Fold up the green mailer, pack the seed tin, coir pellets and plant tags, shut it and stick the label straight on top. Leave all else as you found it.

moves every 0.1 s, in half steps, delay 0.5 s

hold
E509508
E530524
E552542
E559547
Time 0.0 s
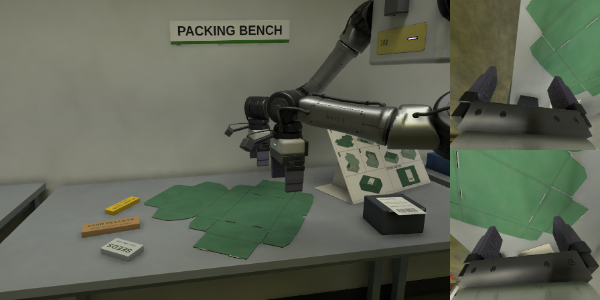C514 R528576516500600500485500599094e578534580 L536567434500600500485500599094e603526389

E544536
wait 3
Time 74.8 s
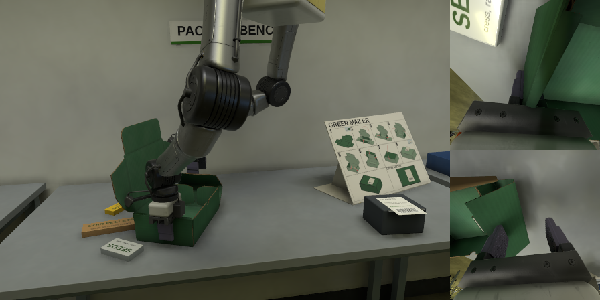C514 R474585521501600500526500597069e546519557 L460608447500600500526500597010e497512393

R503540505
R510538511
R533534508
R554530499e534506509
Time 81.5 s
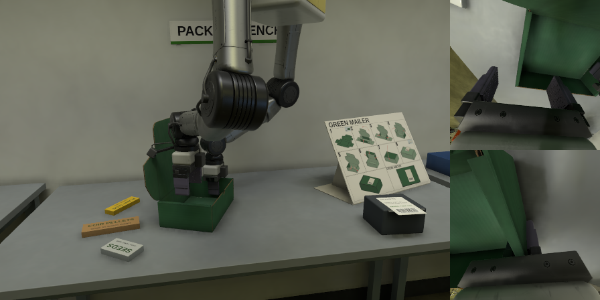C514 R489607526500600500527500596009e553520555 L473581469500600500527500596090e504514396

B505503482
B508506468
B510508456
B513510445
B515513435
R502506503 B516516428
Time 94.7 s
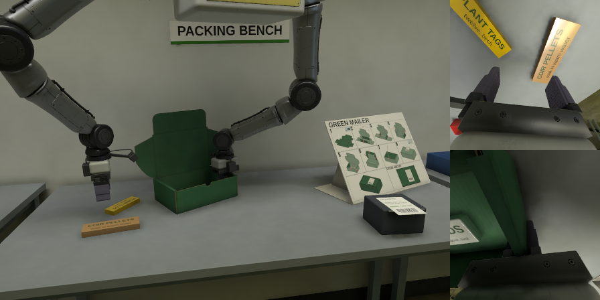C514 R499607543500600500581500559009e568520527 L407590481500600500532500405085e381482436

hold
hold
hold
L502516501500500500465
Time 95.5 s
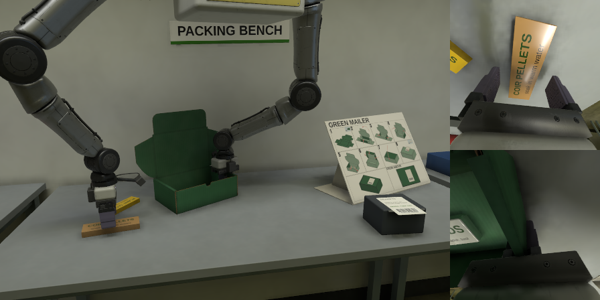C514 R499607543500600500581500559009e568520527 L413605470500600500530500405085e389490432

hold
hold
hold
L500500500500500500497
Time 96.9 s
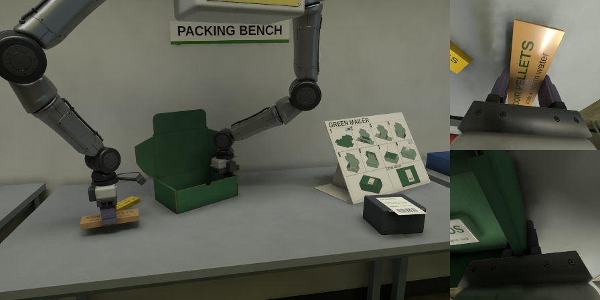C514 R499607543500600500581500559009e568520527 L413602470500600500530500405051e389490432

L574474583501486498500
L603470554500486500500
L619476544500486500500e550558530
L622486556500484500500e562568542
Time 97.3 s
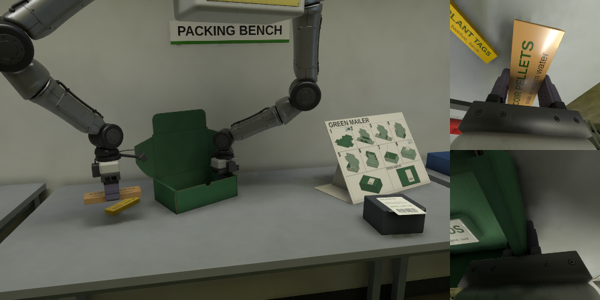C514 R499607543500600500581500559009e568520527 L415588481500600500536500407051e384483431

L615490571500484500500
L606492580500486500500
L593492585500486500500
L585496583500488500500
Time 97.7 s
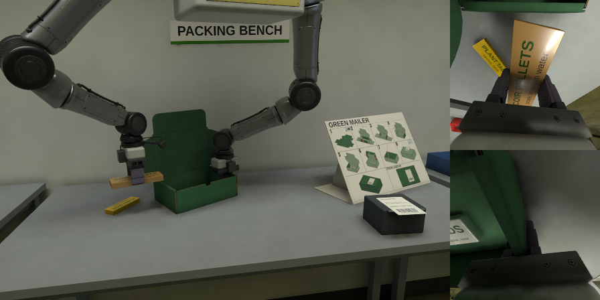C514 R499607543500600500581500559009e568520527 L431583496500600500545500411051e389493439

L572514573501492498500
L555538556
L530566531500498500500
L513582510
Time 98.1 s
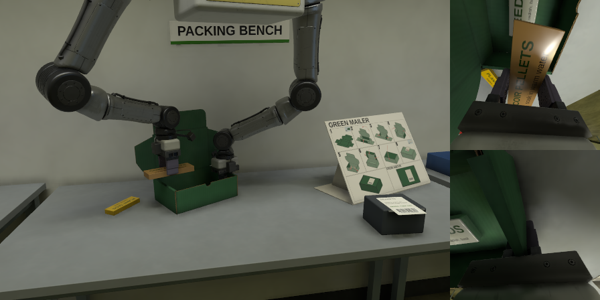C514 R499607543500600500581500559009e568520527 L454581511500600499555500416051e404507449

L500586500
L499580497
L498556499
L498530499
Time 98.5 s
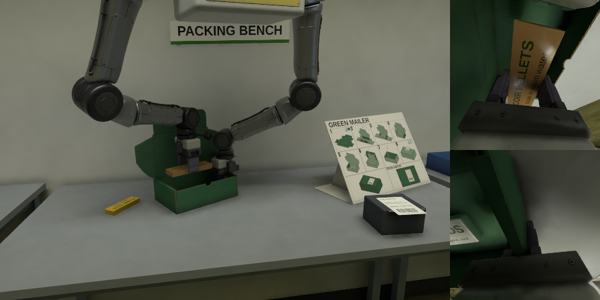C514 R499607543500600500581500559009e568520527 L468586525500600499559499419051e418515462

L500512500
L500506500
hold
hold
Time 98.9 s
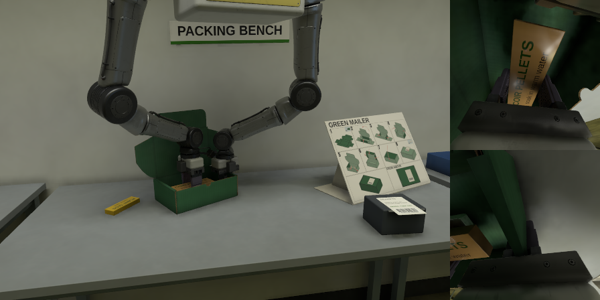C514 R499607543500600500581500559009e568520527 L469604525500600499559499420051e427518467

hold
L498500499500500500521
hold
hold
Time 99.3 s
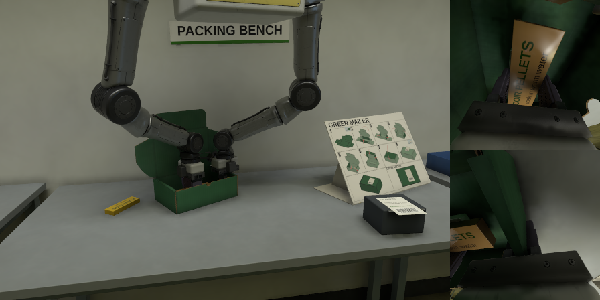C514 R499607543500600500581500559009e568520527 L469606525500600499559499420051e428518468

L500498500
hold
hold
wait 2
L500480500
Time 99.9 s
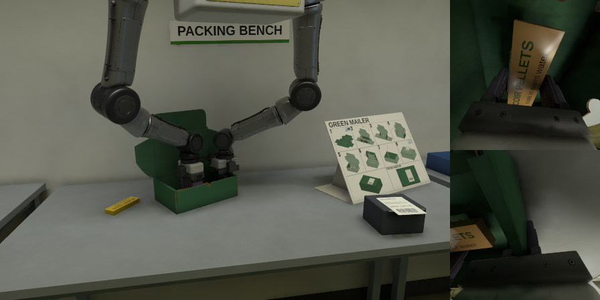C514 R499607543500600500581500559009e568520527 L469606525500600500559499419065e428518468

L500448500
L498422499
L495412496
L484416486500508500500
L467430471500520500500
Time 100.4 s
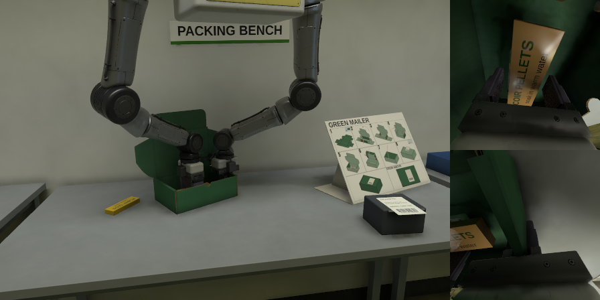C514 R499607543500600500581500559009e568520527 L469605525500600500559499419072e428518467

L450450459500538500500
L441472451500558500500
L435490446500572500500
L430502441499580502500
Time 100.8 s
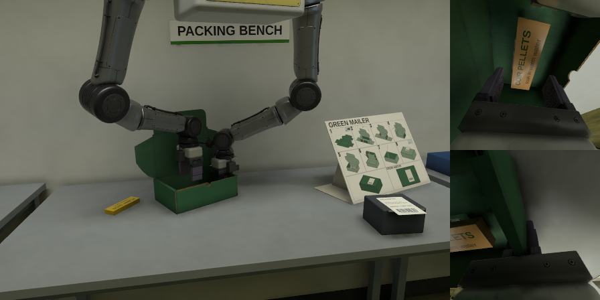C514 R499607543500600500581500559009e568520527 L468589525500600500559500419072e422517464

L425506443500584500500
L420508445498586499500
L412506453498588499500
L408504462500590500500
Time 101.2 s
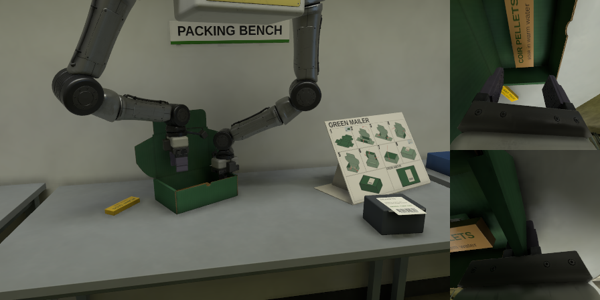C514 R499607543500600500581500559009e568520527 L456580514500600500524500403072e403507457

L403504475500590500500
L402504492500590500500
L406506512500588500500
L412510528500586500500
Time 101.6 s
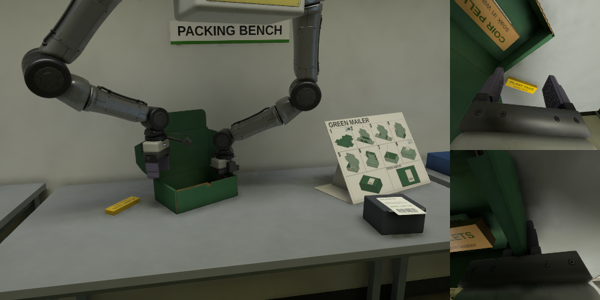C514 R499607543500600500581500559009e568520527 L440581503500600500463500407072e388495455

L422516541500582500500
L430518551500578500500
L453522544500574500500
L482530529500570500500
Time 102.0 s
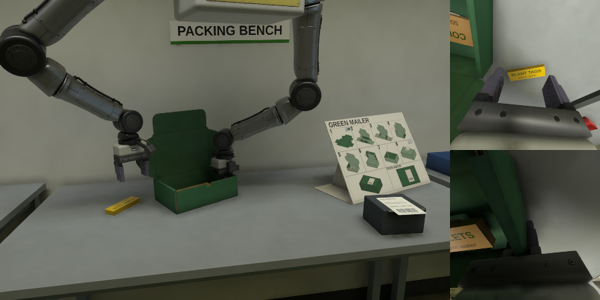C514 R499607543500600500581500559009e568520527 L422582500500600500419500441072e379485455

L509540509500566500500
L524550496500562500500
L525564489500548500500
L515576491500524500500e538540546
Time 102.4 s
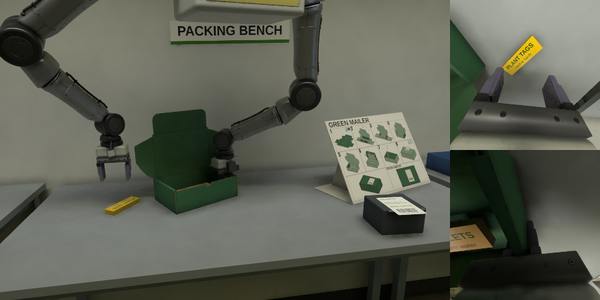C514 R499607543500600500581500559009e568520527 L405586510500600500400500501072e374478466

L506564496e533530544
L499532502
hold
hold
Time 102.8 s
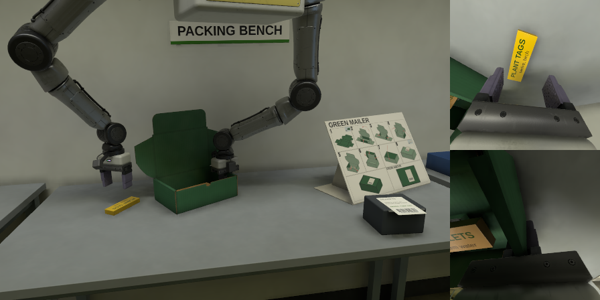C514 R499607543500600500581500559009e568520527 L408595511500600500408500540072e377481472

hold
L504516500500502500465
L508530502
L508530502
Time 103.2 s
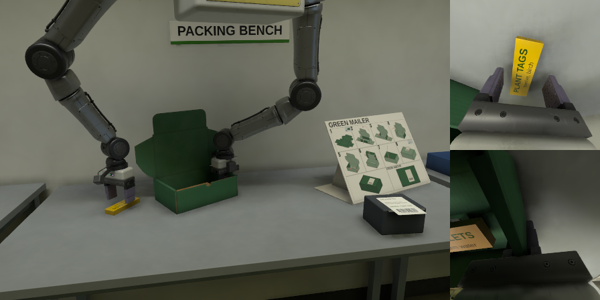C514 R499607544500600500581500559009e568520527 L409605510500600500411500545072e383487479

L502520501
hold
hold
L500500500
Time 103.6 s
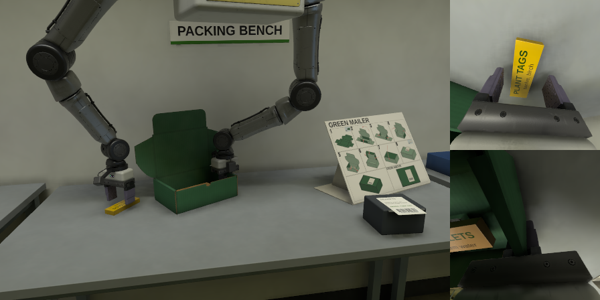C514 R499607543500600500581500559009e568520527 L409607510500600500411500546072e384488480

hold
hold
L500500500500500500497
L500500500500500500497
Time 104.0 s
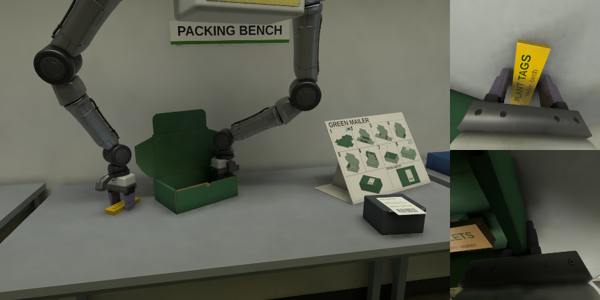C514 R499607543500600500581500559009e568520527 L410611510500600500411500546047e387491481

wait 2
L500466500
L500434500500498500500
L495418502499486502500
L495424502500472500500
L488432508500456500500
L476440509500444500500
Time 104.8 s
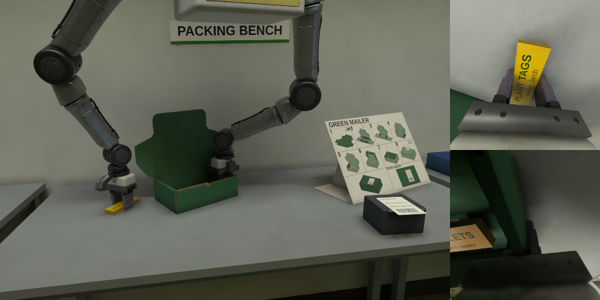C514 R499607543500600500581500559009e568520527 L410610510500600500411500546039e387491481

L474454503500434500500
L483468490500430500500
L514478469500426500500
L545480455500424500500
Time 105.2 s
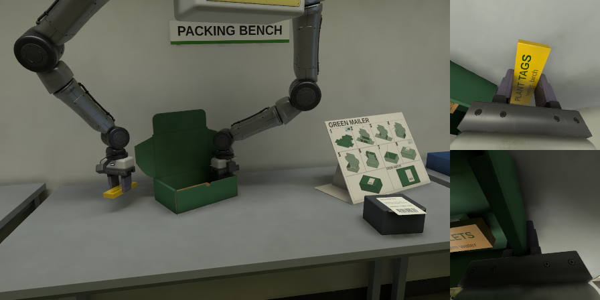C514 R499607543500600500581500559009e568520527 L409594510500600500406500534039e378483476

L567484450500420500500
L579486457500418500500
L588490472500414500500
L594494488500412500500
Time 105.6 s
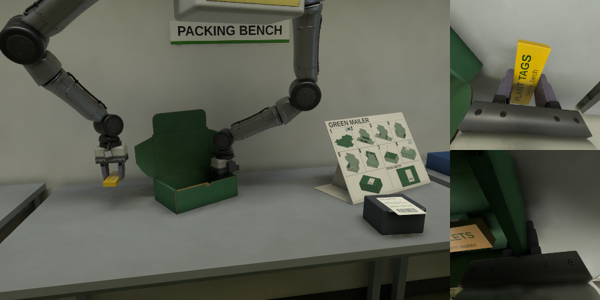C514 R499607543500600500581500559009e568520527 L405586510500600500401500487039e374477468

L596496507500412500500
L594496521500412500500
L588496534500412500500
L582496542500414500500
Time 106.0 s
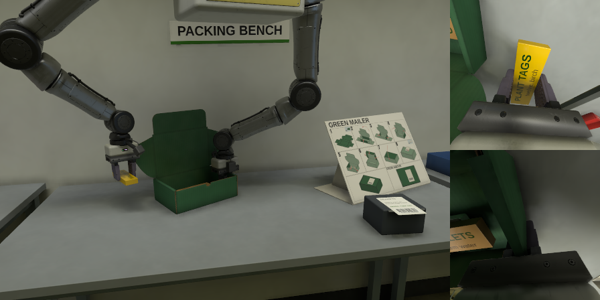C514 R499607543500600500581500559009e568520527 L420582500500600500424500435039e376481458

L577494549500418500500
L571494552500422500500
L563494554502424501500
L562496553502432501500
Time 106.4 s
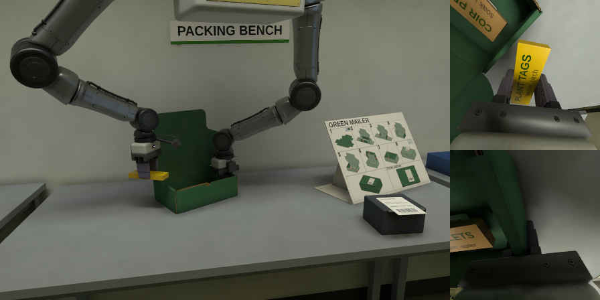C514 R499607543500600500581500559009e568520527 L439581502500600500477500403039e385492455

L565504554500456500500
L566516557500480500500
L546542543
L521568521
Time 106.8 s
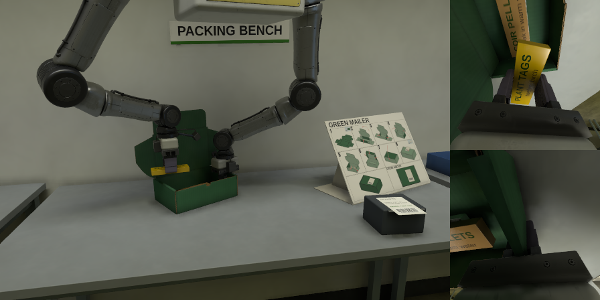C514 R499607543500600500581500559009e568520527 L454580513500600500535500406039e399504457

L503582503
L501578498
L501556498
L500530500
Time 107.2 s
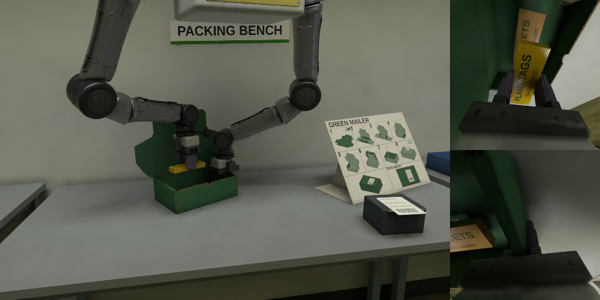C514 R499607543500600500581500559009e568520527 L468582524500600500559500420039e414513464

L499512502
L499506502
L498502499
hold
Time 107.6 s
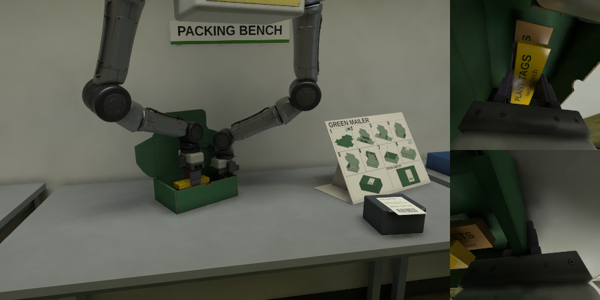C514 R499607544500600500581500559009e568520527 L469598525500600500559500419039e422516468

hold
hold
R500500500500500500527 L500500500500500500513
hold
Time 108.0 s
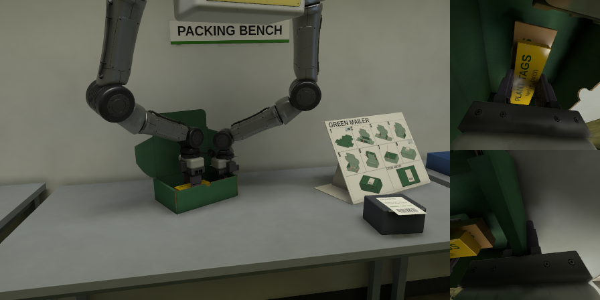C514 R499607543500600500581500559009e568520527 L469601525500600500559500419039e424517469

hold
hold
hold
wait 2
R500500500
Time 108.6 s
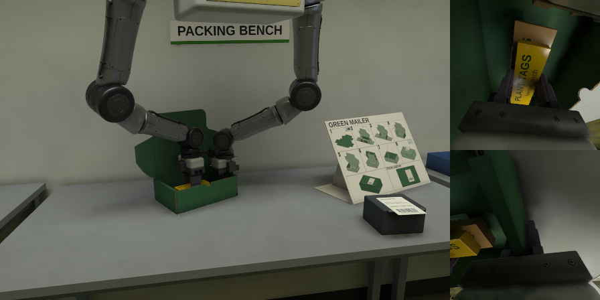C514 R499607543500600500581500559018e568520527 L469601525500600500559500419040e424517468

R500498500 L500498500
hold
R500494500 L500492500
R500466500 L500464500
R500434500500498500500 L498428499
R500414500500488500500 L495404497
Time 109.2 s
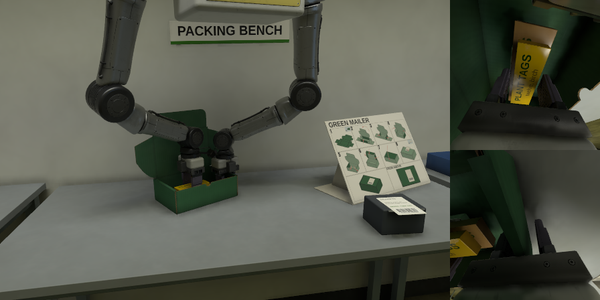C514 R499607543500600500581500559036e568520527 L469601525500600500559500419052e424517468

R500410500501476503500 L489396490501500498500e450480484
R501410503502454505500 L470394475503500495500
R505410504502434505500 L449396457505500494500
R507406508501422507500 L426408435505500494500
